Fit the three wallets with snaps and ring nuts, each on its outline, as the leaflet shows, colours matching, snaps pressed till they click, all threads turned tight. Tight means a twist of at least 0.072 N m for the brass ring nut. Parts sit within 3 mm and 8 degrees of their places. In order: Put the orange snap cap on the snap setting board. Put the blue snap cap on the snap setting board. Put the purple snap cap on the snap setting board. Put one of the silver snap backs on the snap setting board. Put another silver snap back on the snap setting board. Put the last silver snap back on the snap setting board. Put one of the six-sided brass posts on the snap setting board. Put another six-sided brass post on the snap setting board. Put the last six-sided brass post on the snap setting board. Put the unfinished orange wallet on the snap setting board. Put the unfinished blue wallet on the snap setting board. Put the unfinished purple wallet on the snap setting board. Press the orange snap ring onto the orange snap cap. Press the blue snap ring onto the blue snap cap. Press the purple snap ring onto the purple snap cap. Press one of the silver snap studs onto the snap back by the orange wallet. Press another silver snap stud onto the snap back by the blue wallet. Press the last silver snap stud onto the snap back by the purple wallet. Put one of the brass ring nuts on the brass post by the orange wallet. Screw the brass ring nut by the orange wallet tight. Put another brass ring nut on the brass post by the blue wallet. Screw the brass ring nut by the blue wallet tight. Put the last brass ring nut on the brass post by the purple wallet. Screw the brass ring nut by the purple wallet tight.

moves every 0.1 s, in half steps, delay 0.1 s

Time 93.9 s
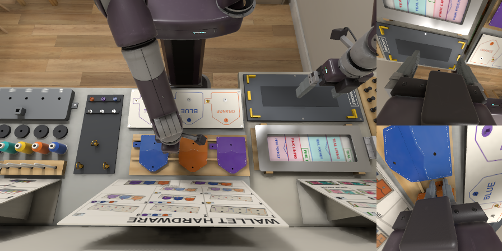C571 R489671288500600499503501600019e471564334 L595634319499600501400499501094e565532363

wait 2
R500484502
R503468508
R519460532
R537460555
R550472573
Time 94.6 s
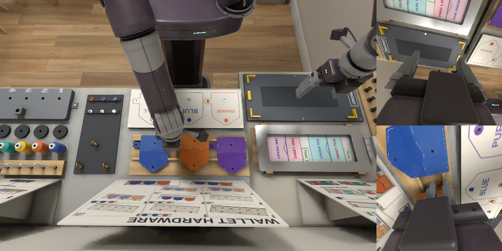C571 R492665293500600499503501600019e473557339 L595634318499600501400499501094e565532363

R557486581
R561496586502498498500
R561498586
R561498588
R559500585500498500500
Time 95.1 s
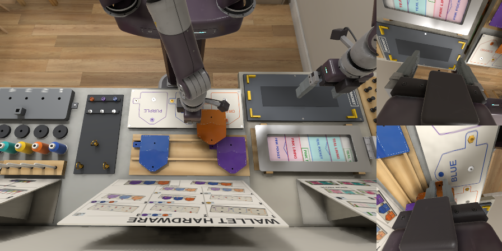C571 R510663317501600499502501600019e483551351 L595634319499600501400499501094e565533363

R554508577
R545514564
R529520541
R510524519
R501516506
